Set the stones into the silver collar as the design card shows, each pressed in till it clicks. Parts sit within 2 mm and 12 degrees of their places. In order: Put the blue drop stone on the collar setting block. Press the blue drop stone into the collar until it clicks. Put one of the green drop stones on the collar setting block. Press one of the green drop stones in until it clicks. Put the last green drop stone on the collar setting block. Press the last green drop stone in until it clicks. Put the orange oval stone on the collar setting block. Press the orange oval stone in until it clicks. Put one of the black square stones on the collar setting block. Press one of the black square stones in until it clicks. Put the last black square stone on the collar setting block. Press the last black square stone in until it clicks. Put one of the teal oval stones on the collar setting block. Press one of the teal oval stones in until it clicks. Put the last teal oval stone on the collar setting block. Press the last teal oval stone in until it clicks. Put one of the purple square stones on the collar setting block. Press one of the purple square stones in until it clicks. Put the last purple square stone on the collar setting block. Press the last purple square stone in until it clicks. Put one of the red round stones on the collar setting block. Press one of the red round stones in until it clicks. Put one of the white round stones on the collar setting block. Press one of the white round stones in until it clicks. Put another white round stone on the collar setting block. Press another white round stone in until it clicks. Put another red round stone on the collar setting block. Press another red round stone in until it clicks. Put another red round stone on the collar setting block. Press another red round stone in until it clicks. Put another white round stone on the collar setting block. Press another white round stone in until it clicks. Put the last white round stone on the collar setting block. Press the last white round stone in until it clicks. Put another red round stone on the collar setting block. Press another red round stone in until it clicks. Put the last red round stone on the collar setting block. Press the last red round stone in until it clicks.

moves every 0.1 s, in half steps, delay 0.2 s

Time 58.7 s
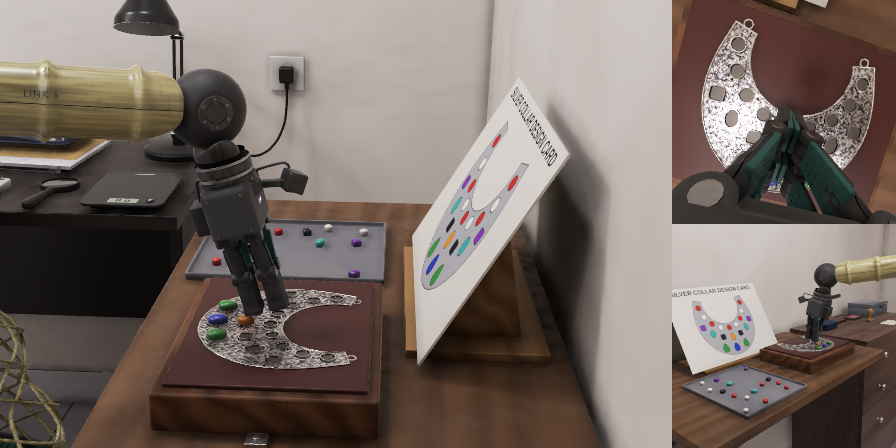C521 R481610493526597499493500400000e353542459

R503496604500488500500e535482523
R503502607500486500500e538484526
R502506608500486500500e541484528
R500510607500486500500e543486529
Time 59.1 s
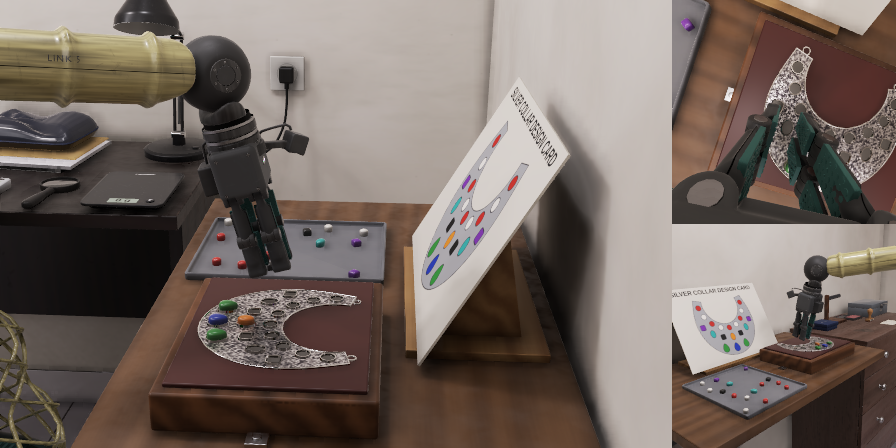C521 R482607513526597500501500400021e360538464

R500514607502484501500e546488532
R500518607502484501500e548490533
R500524604500486500500e549494534
R501530600500486500500e549500534
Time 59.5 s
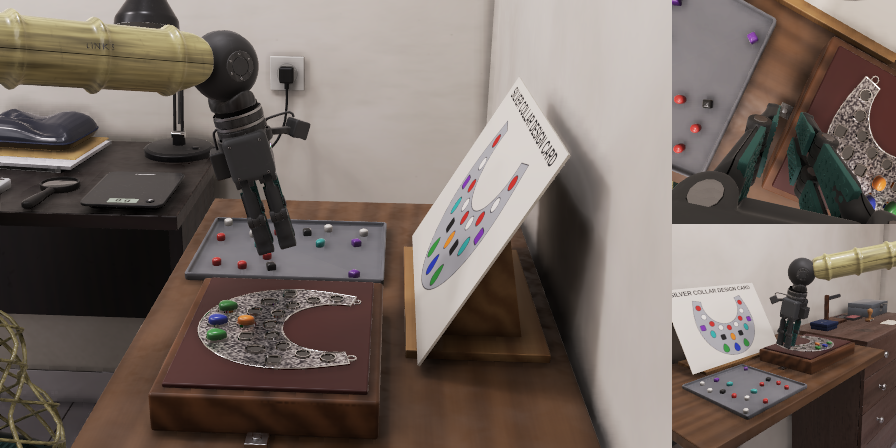C521 R482609536525597503512500401021e370534471

R500536587502486501500
R500536570503486500500
R500536550501488498500
R499536532501490498500
